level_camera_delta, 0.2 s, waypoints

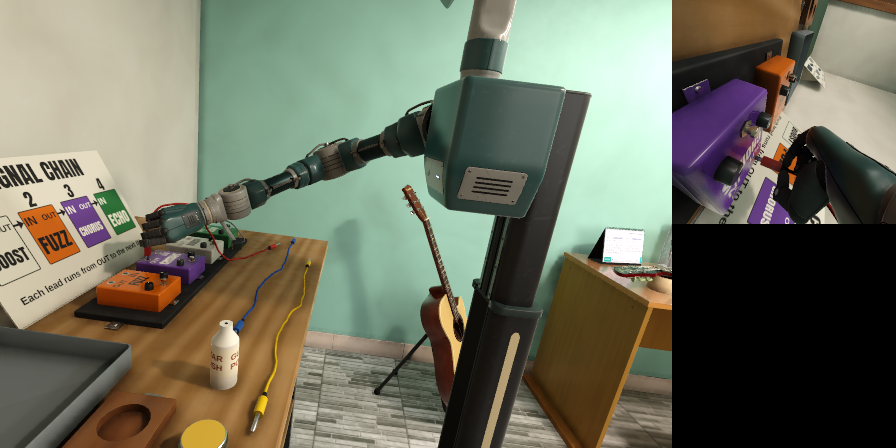R -406 299 790, -92 40 6, -6 0 -100, 0, tips 18 37 105, 19 57 106, 7 43 68, -10 41 60, -21 40 55. Base. Camera 399, 3 26 97, 99 -12 0

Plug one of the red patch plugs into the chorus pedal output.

R502520501500500500500t501508497i501492498m500500497r500500498l500500499
